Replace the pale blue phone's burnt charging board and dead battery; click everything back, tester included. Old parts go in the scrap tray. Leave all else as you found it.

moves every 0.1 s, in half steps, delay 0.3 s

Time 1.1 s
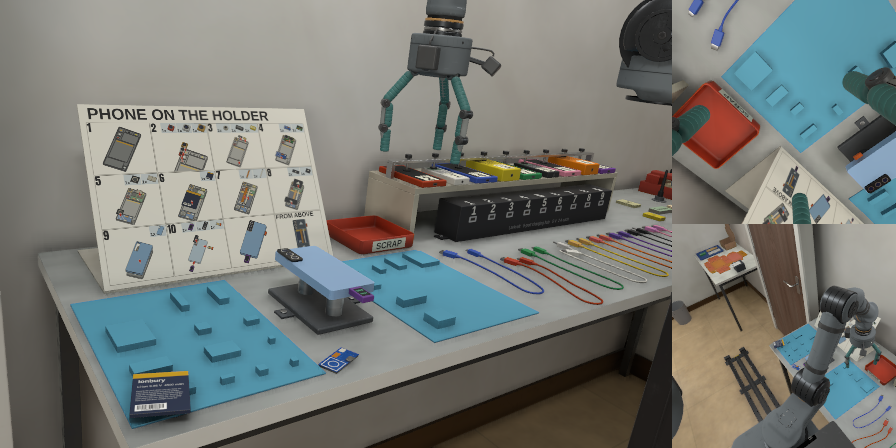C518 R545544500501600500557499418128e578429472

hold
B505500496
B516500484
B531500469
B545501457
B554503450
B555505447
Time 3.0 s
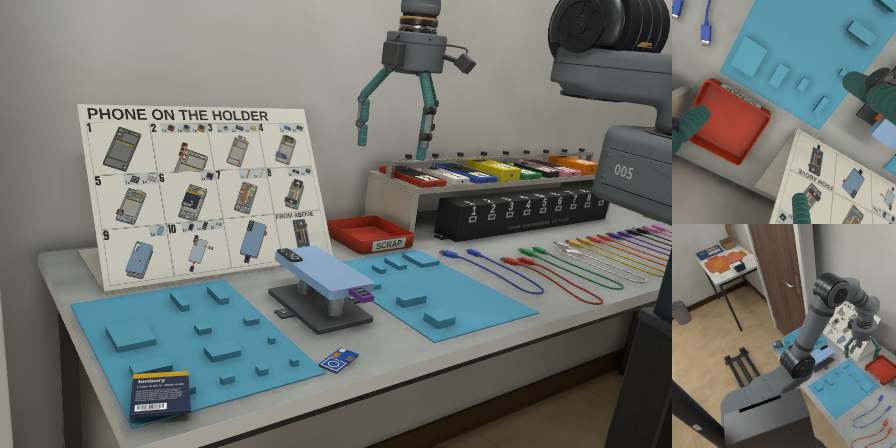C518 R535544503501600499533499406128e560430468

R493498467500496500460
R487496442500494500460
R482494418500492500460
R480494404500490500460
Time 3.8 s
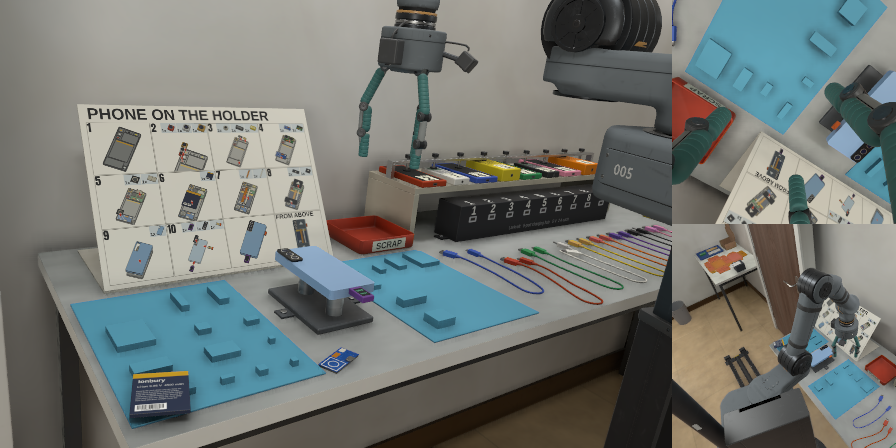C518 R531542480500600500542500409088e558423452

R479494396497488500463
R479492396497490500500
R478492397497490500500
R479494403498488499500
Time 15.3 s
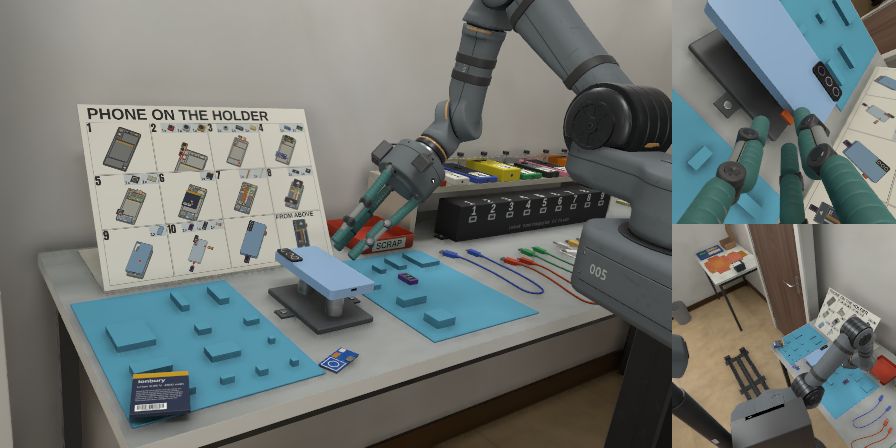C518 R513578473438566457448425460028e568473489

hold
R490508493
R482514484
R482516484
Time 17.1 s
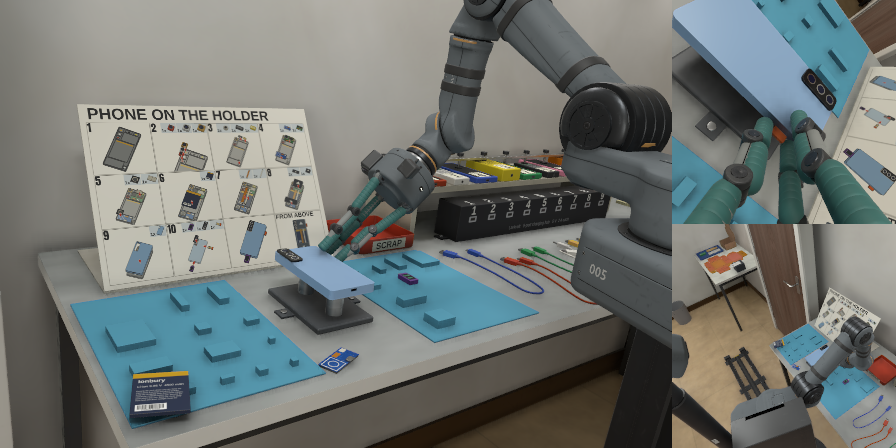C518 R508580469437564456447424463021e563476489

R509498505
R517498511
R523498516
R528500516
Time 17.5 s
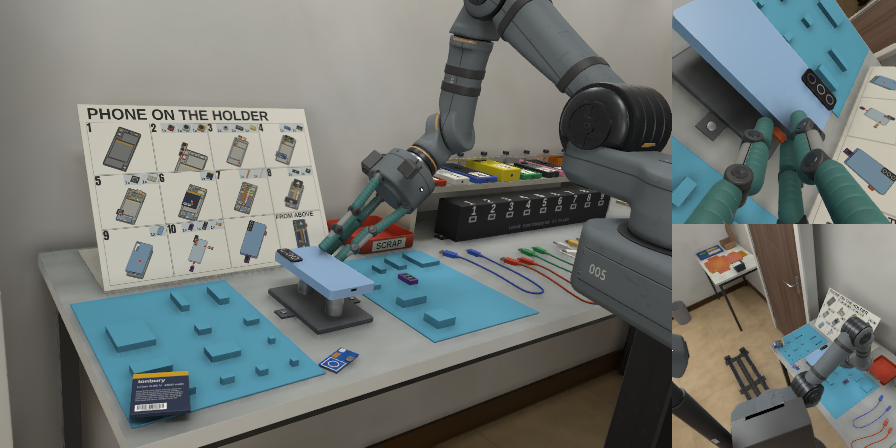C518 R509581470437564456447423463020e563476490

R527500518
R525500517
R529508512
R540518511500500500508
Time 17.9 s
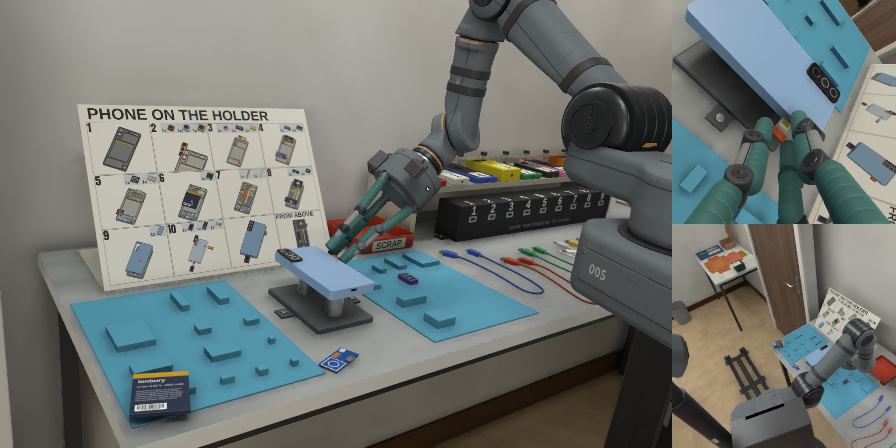C518 R514580473437564456447423463020e568476492

R557528511
R570536514
R558530510
R536518505
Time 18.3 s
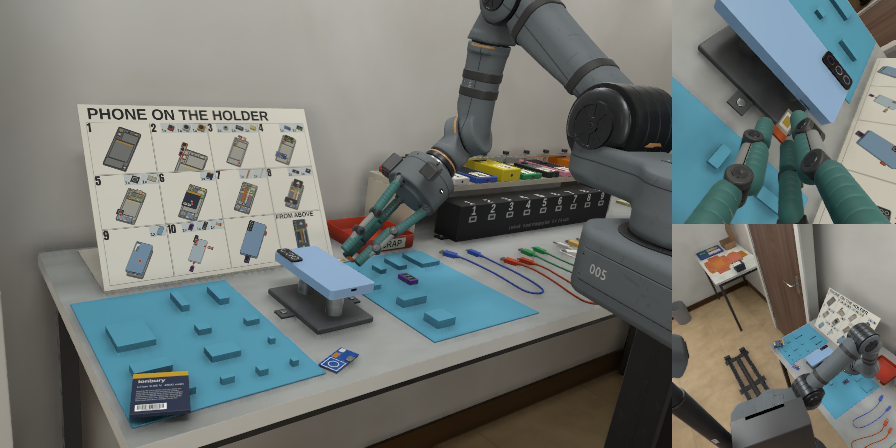C518 R522584475437564456447423463021e574479497

R516508502
hold
hold
hold
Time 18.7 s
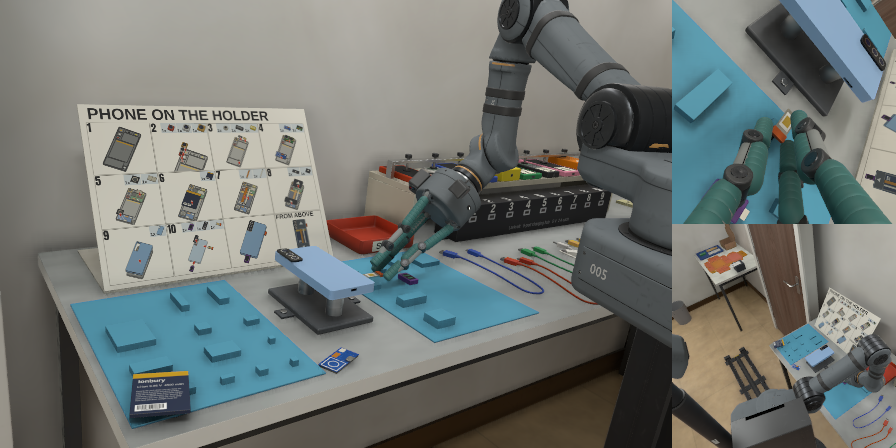C518 R531588477437564456447423464021e581483501

R500508500500498500500
R500514500501496498500
R499514502501496498500
R499512502
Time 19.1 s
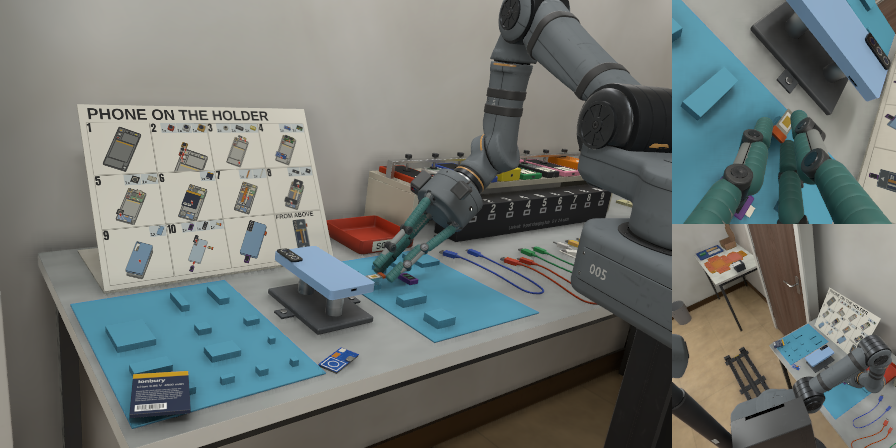C518 R531589477437564456447423463021e581483501

R500508500
R501504498500500500510
R501504498500500500507
hold
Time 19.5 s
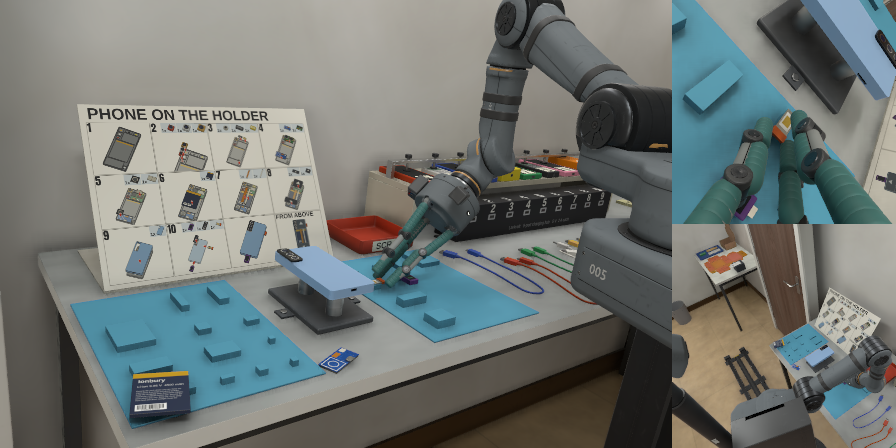C518 R531591477438565455448424462021e580485502

hold
hold
hold
R508492506
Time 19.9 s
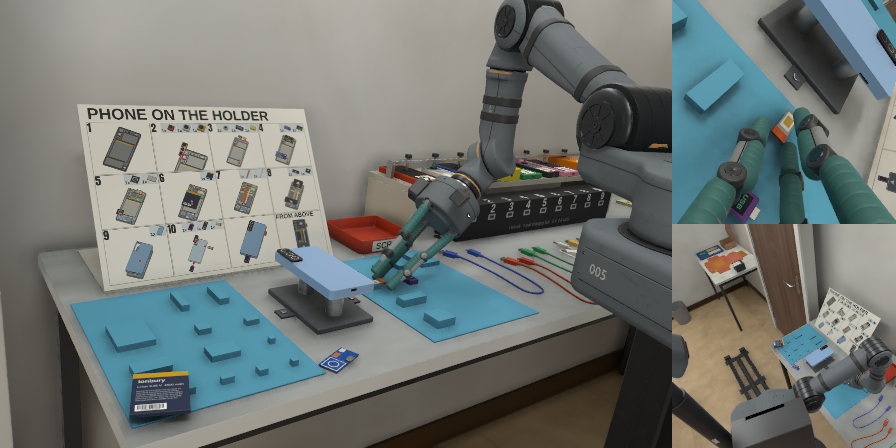C518 R531592477438564455448423462028e580486503

R514480511
R511468509501500498500
R501462498502500497540
R489470489506500492540
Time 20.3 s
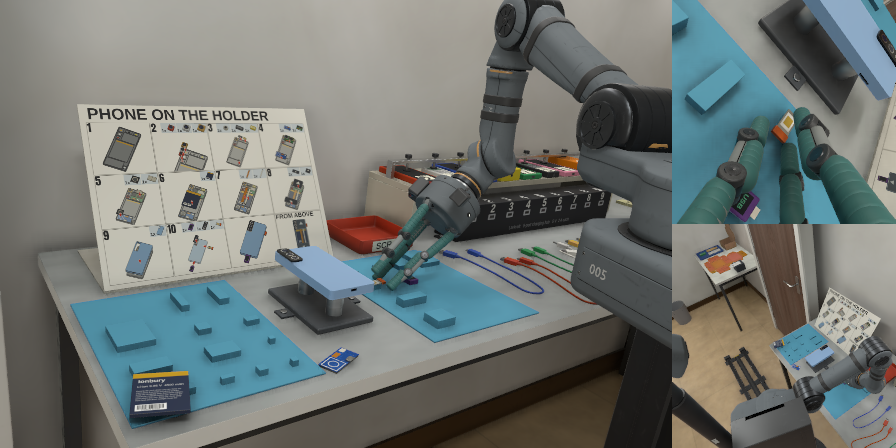C518 R532591478438565455448424462028e582484502

R477482480509500485540
R468486473514500478540
R465486470518500473540e428436419
R464484468520500470540e428438407
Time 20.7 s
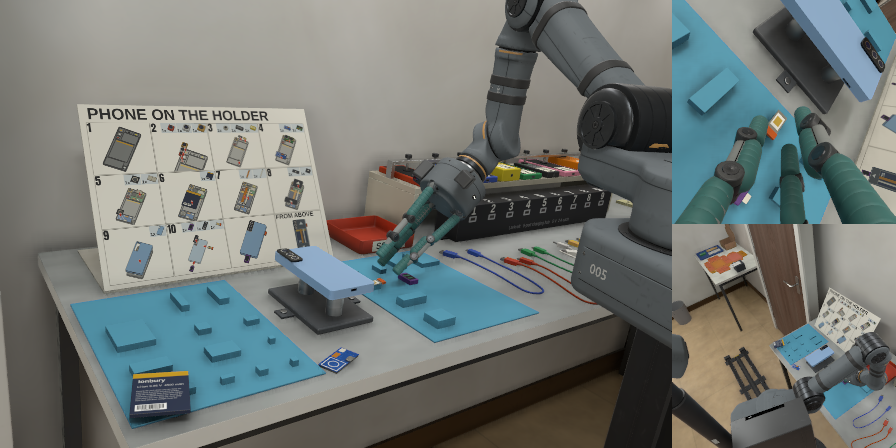C518 R532584477441569458444428459037e579474494

R461484465519500469540
R466482466518502471540
R466484466519502472540
R463484466519500472535
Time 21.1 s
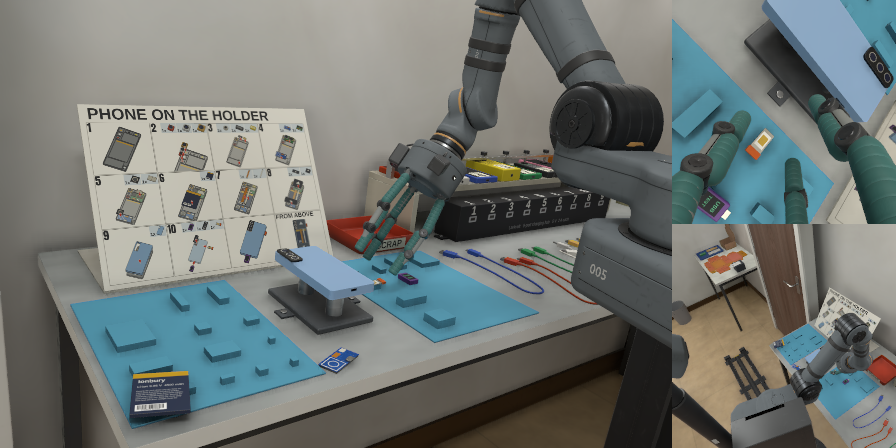C518 R523580469460586470430450450076e564461475

R462484468519500472500
R463488469519502472500
R464492468519504472500
R468496470518504473500
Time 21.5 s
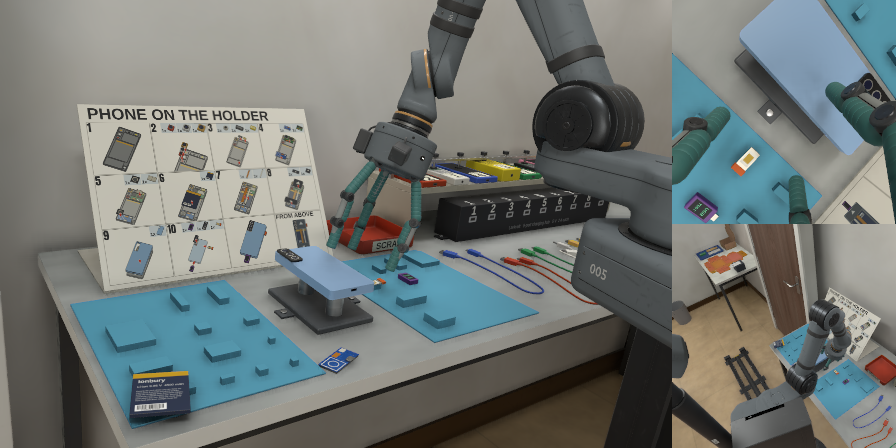C518 R516576462479596484422474444112e554454455

R474502478517502478500
R486512489511502486500
R495518496
R500514500501500498500
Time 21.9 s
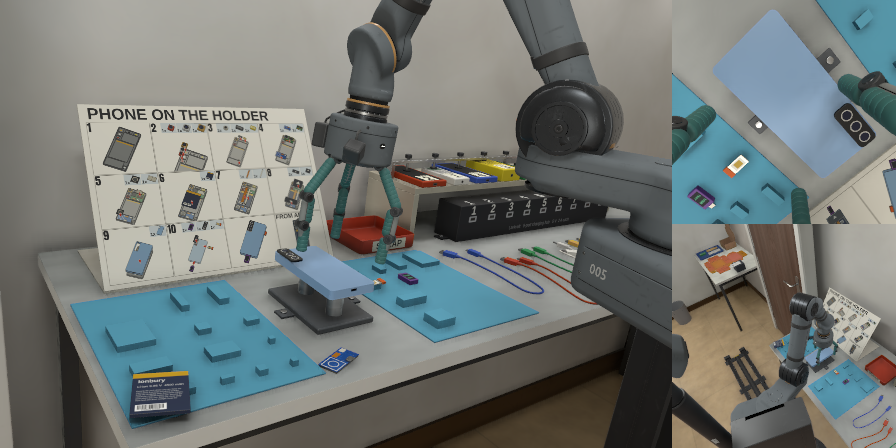C518 R509575456497600498418497443120e542454440

hold
R501500498
hold
hold
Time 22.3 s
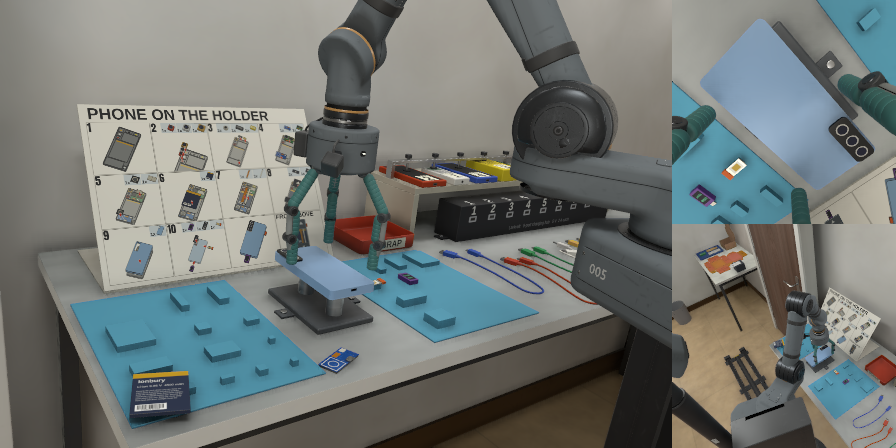C518 R508578455500600500418500443120e538456439

hold
R502510501
R503520502
R503520502497500500500
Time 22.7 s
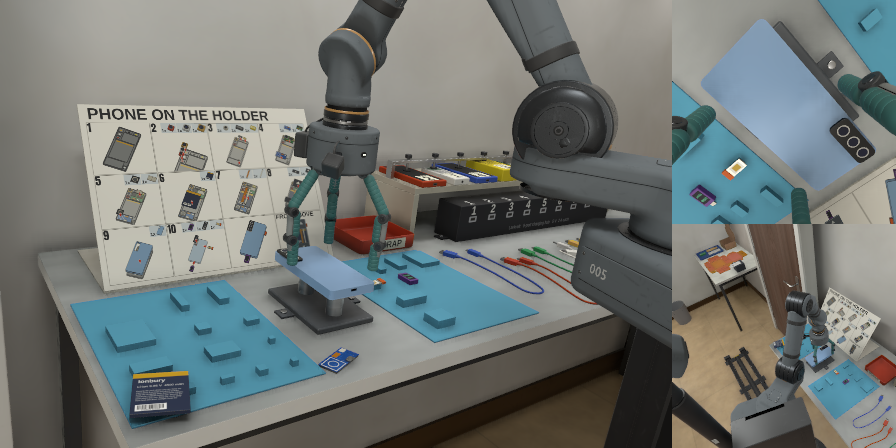C518 R508578455500600500418500443120e539456439

R502516501
hold
hold
hold
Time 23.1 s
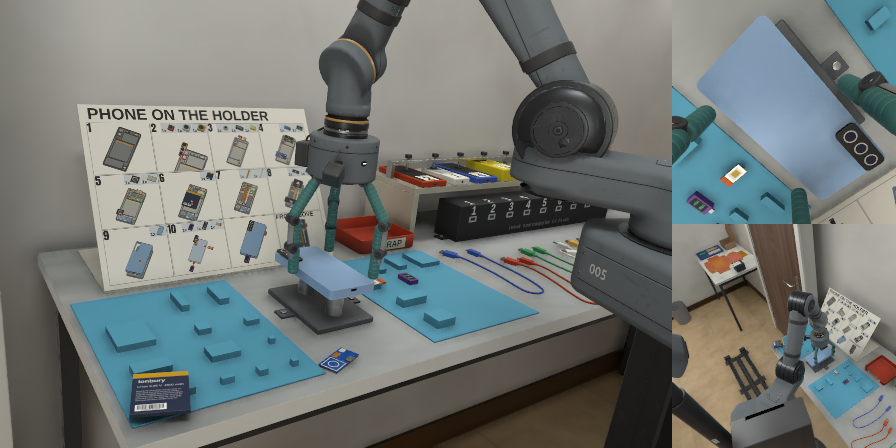C518 R509582456500600499418499443120e536458442

R500500500500500500478
hold
hold
hold
hold
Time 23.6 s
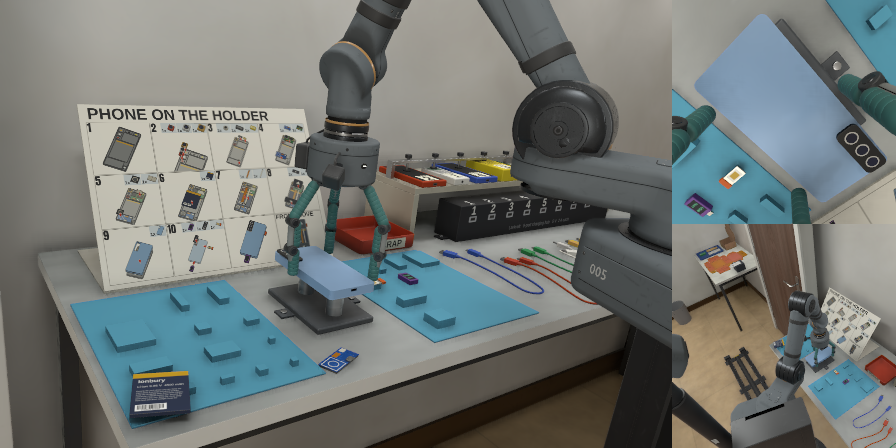C518 R509582456500600499418499443116e536458442

hold
hold
hold
hold
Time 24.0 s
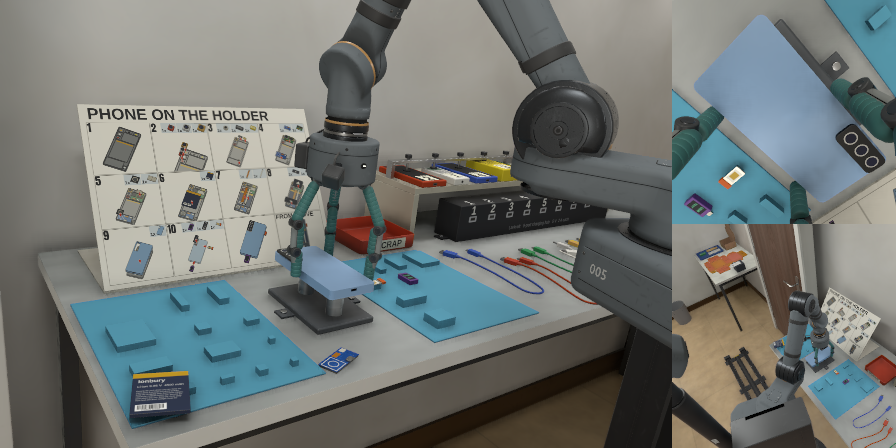C518 R509582455500600499418499443107e536458442

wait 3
Re493502487
hold
Re492504484
hold
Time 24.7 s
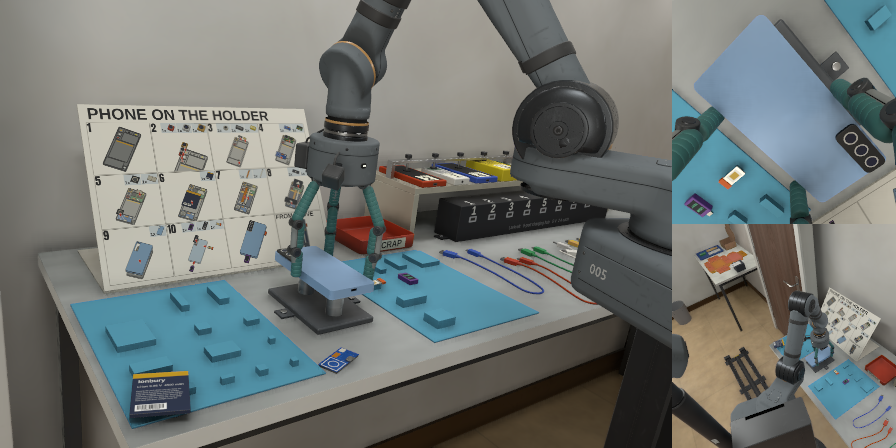C518 R509582455500600499418499443107e536458440

Re495506484
hold
Re498508483
hold
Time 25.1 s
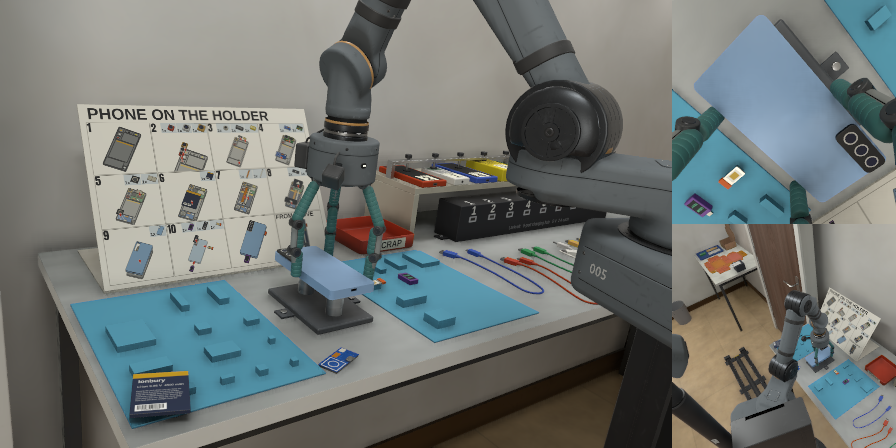C518 R509582455500600499418499443107e535458437

Re498510486
R500502503e500512477
Re502510481
Re502510484
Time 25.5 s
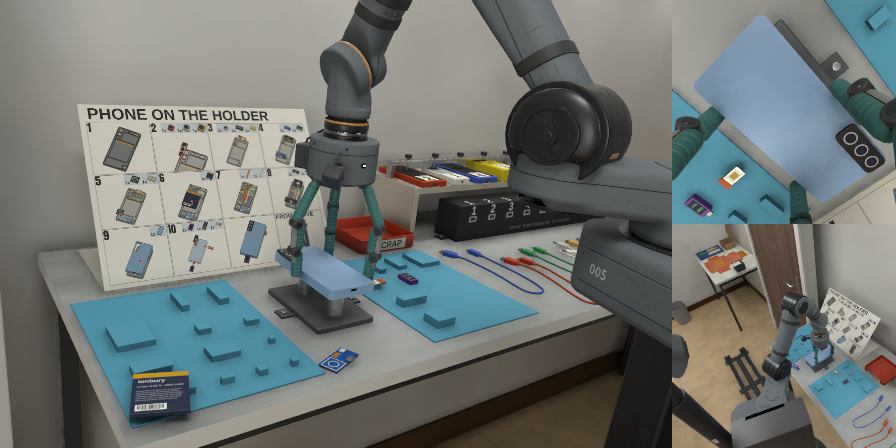C518 R509582455500600499418499443107e534460434

Re503510482
R500498503
R500492503e507504485
R500482503e509494485
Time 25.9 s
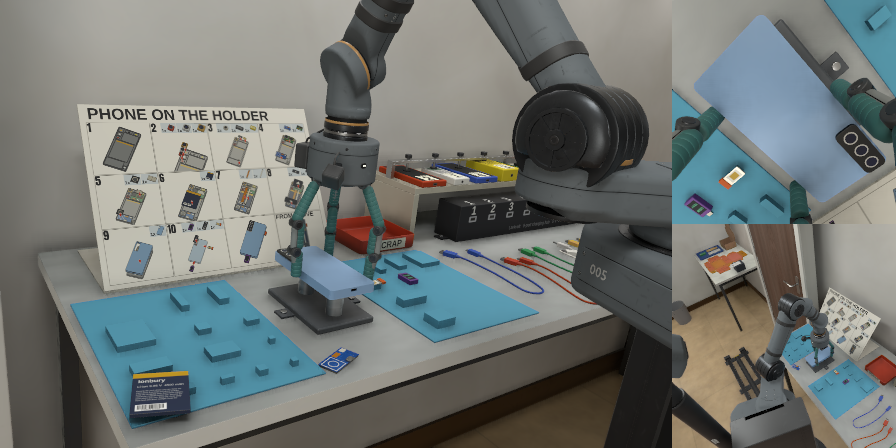C518 R509582455500600499418499443107e535462430

R502474501503500500500
R508476503
R528484509
R552492518
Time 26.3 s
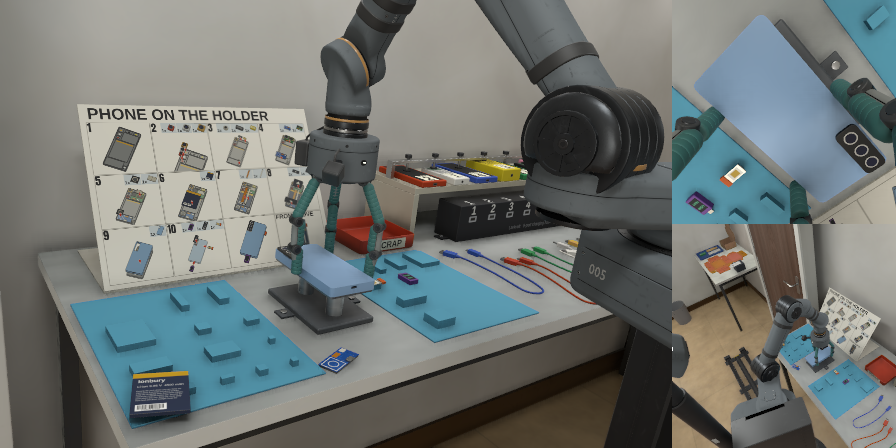C518 R509579455500600500418499443107e537461427

R578500527
R596506533
R602514535
R604522535
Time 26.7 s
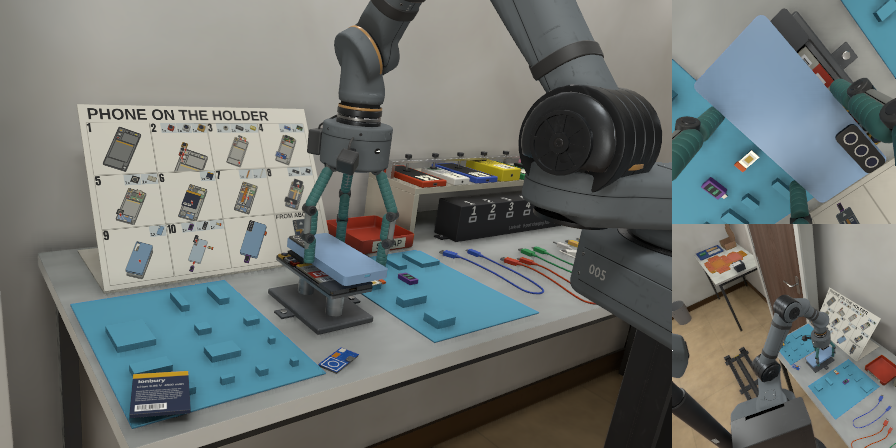C518 R517577458500600500418499443107e543458429

R602526535
R602530535
R600532534
R597532535502500497500
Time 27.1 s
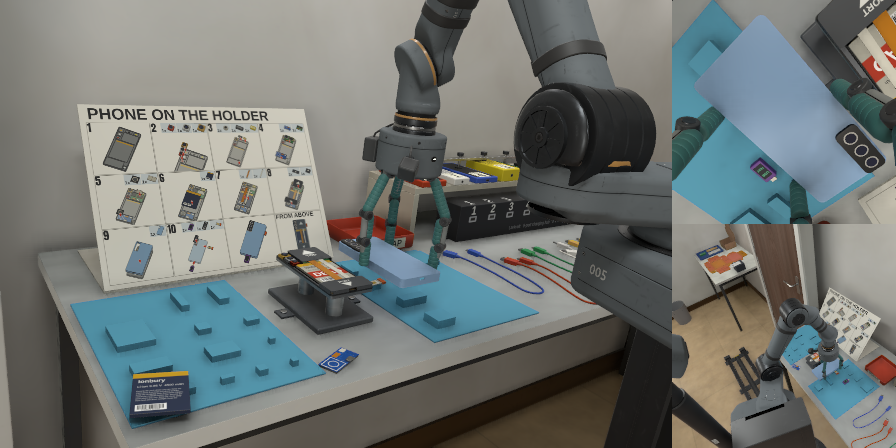C518 R542581467499600499418499443107e553458438

R596532533
R586530529
R560524521
R536518512
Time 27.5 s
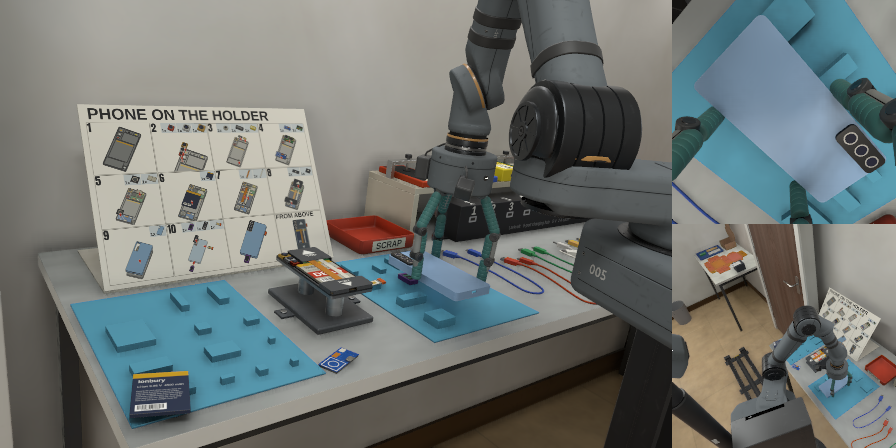C518 R561587474499600500418499443107e565461450

hold
R502502501
hold
R500500500
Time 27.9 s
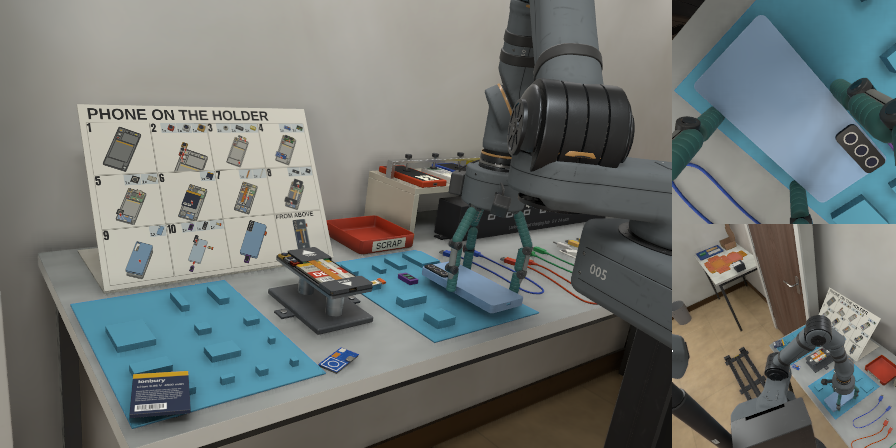C518 R572592478500600500418500443107e571464456

R500502500
R500508497
R498514499
R500514500
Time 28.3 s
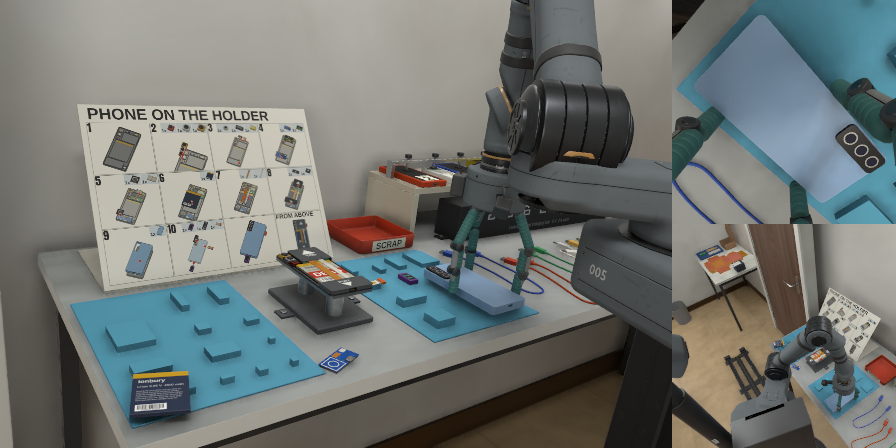C518 R572592478500600500418500443107e571464456

R500512500
hold
R500506500503500500510
hold
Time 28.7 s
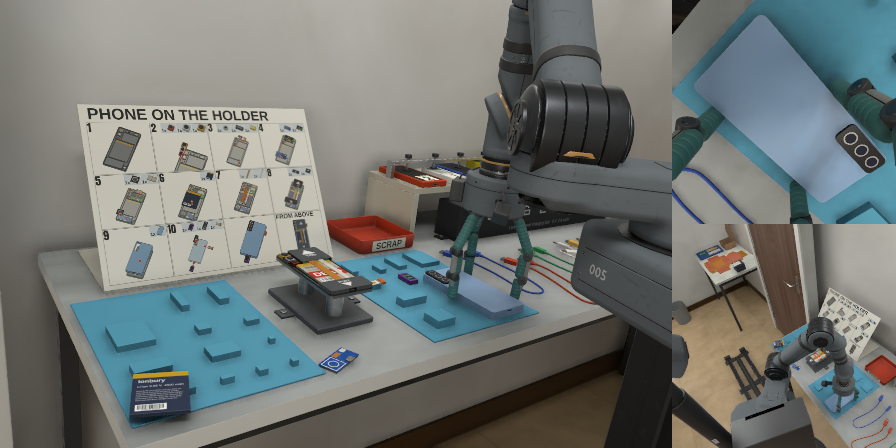C518 R572595478500600499418499443107e571466458

hold
hold
hold
hold
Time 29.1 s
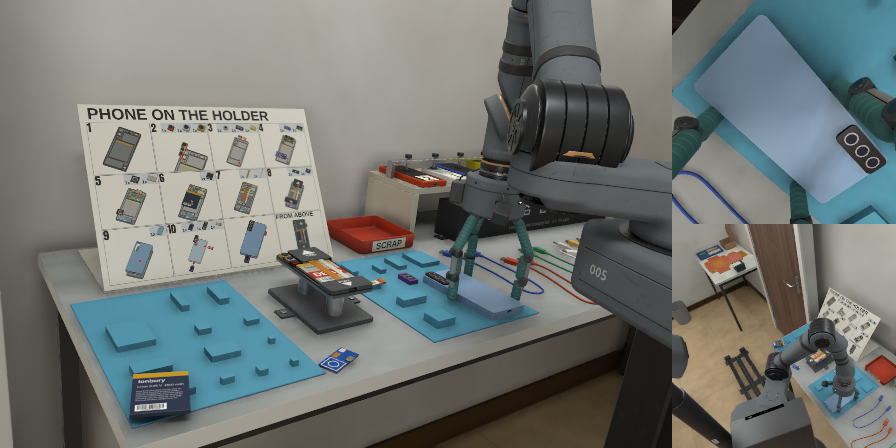C518 R572596478500600499418500443117e571466459

R499496502
R499486502
R495474496500496500500
R478464486500482500500
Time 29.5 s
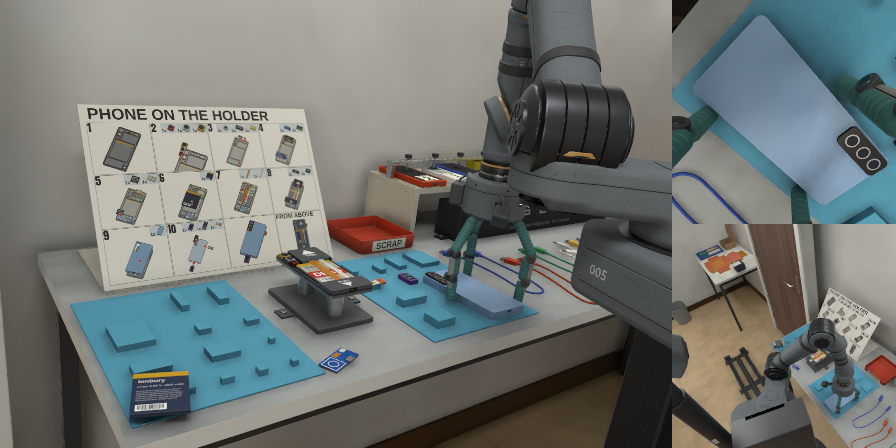C518 R572596478500600500418500443117e571466458

R457462474500466500460
R435468463500452500460
R421474455500442500460
R418478452500440500460
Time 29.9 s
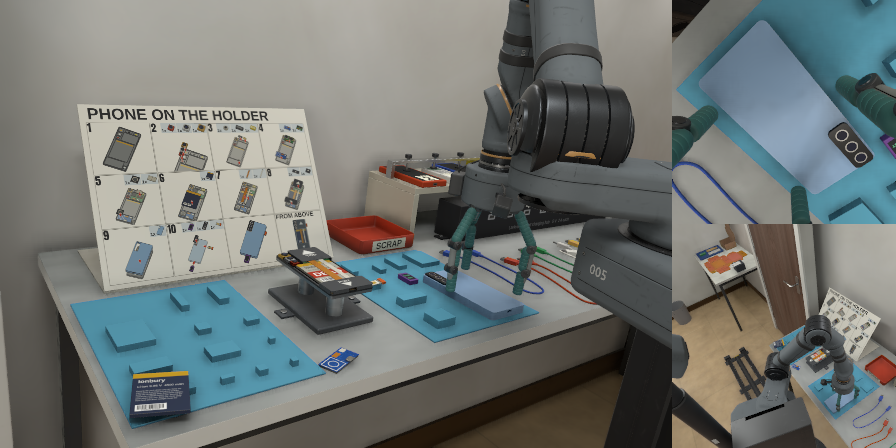C518 R567588475500600500426500432117e567461451

R417478451499438502460
R418478452499438502461
R418478452499438502500
R418480452500438500500
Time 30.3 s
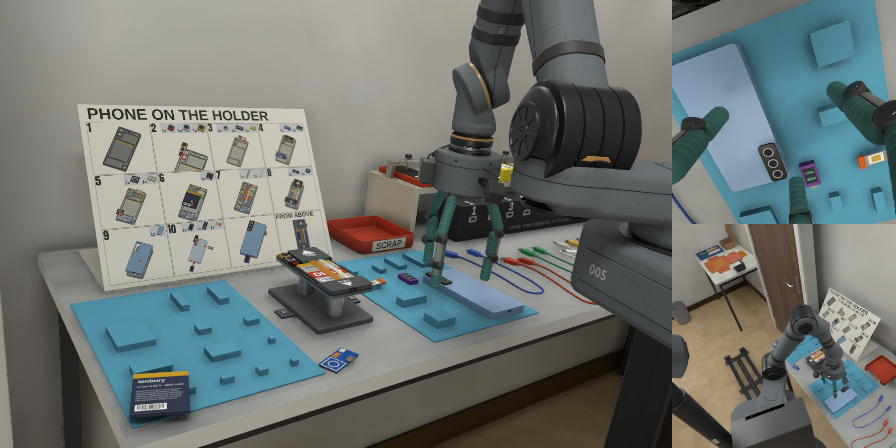C518 R550583465500600500464500407088e557456439

R418480452500438500500
R423480456499444502500
R429484458499448502500
R432492460499450502500
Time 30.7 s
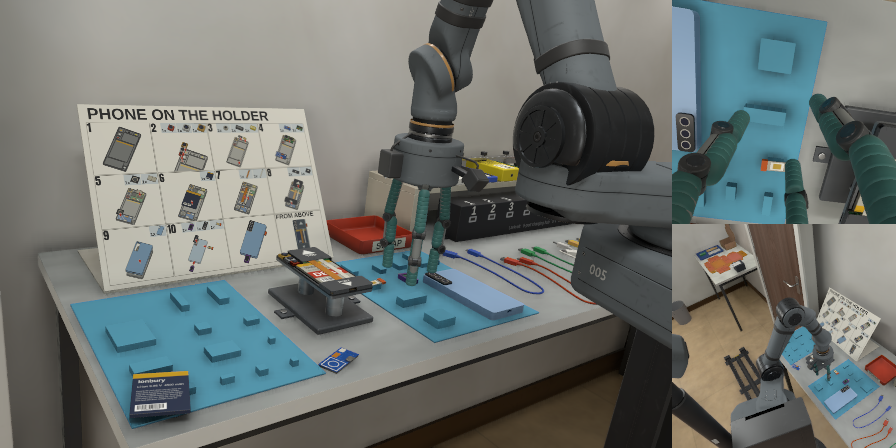C518 R535579455501600501505501400058e549454427

R437496464499452502500
R452498473499464502500
R471500482499478502500
R488500493499490502500
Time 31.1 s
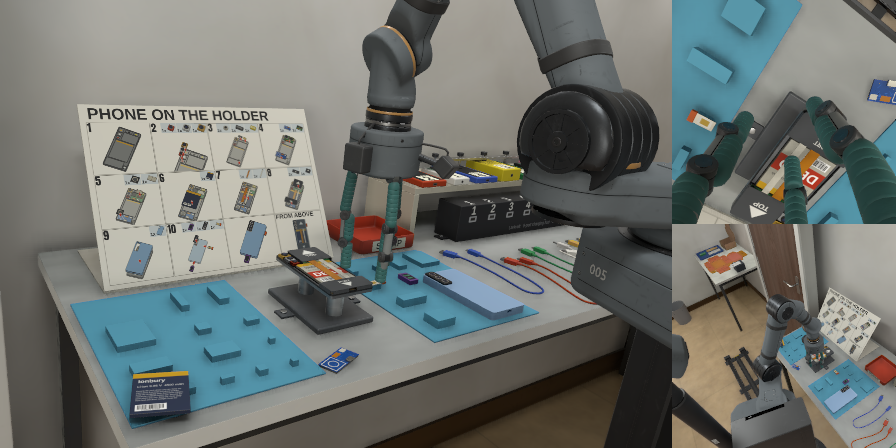C518 R519576446500600500544500410058e542454420

R497500498
hold
hold
hold
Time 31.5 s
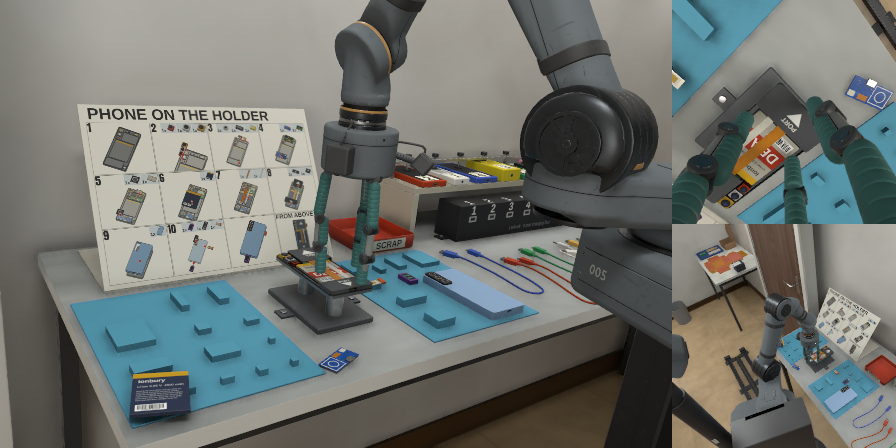C518 R514576442500600500557500418058e541455419

hold
R502500501
hold
R502500501
hold
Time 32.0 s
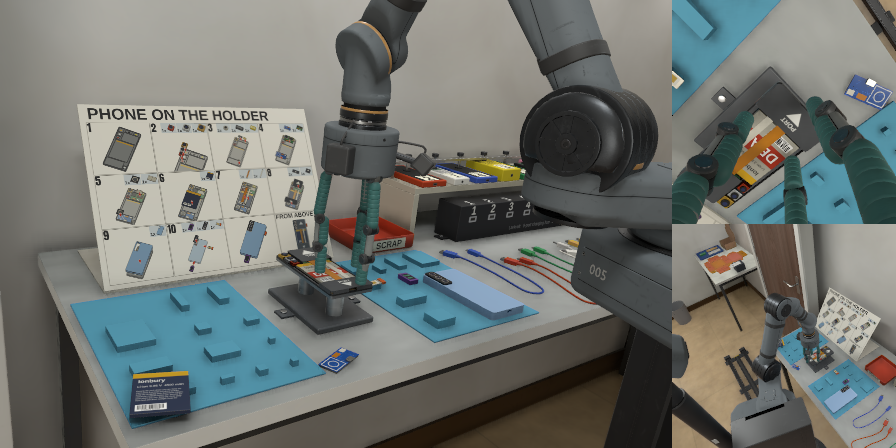C518 R514576442500600500557500418058e541455419

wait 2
R500508497
R501514496
R500516497
R498514499
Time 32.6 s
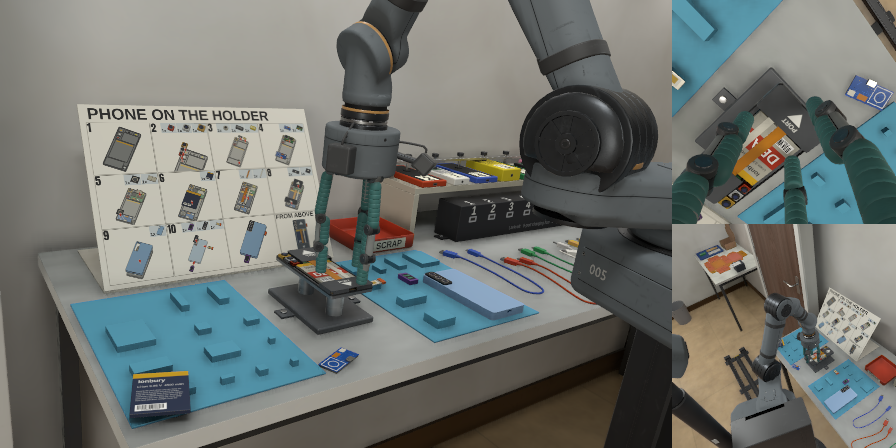C518 R514576442500600500557500418058e540455419

R498508499
hold
R500502500500500500480
hold
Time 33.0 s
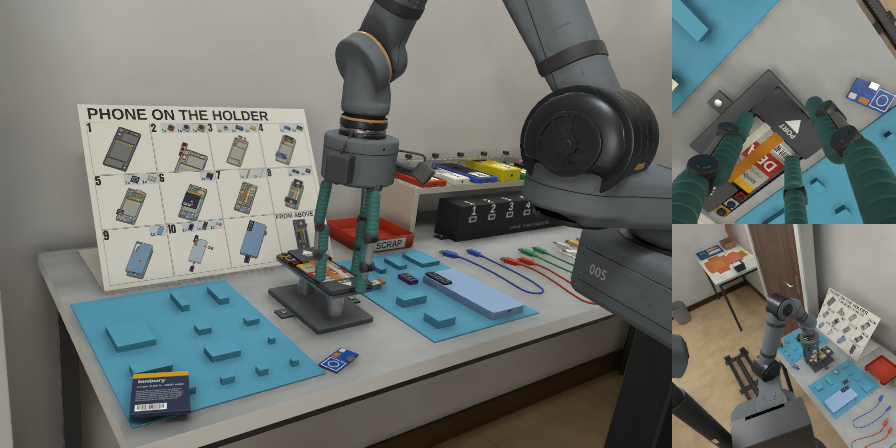C518 R514579442500600500557500418058e539456420

hold
hold
hold
hold
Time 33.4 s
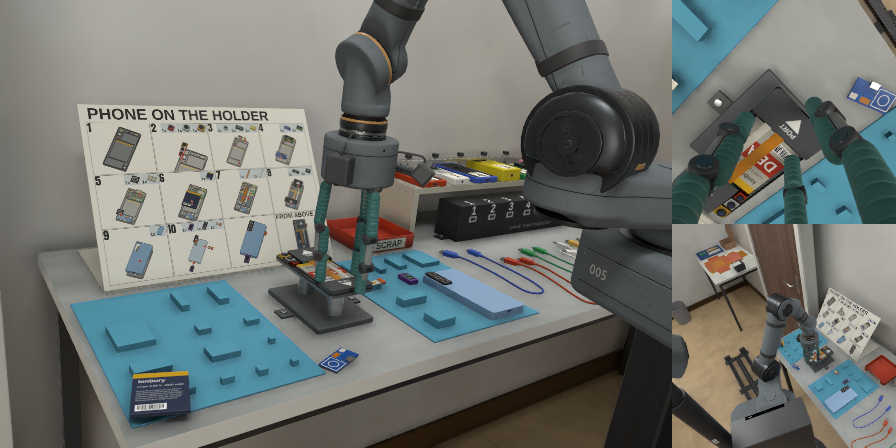C518 R514579442500600500557500418051e539456420

hold
hold
hold
hold
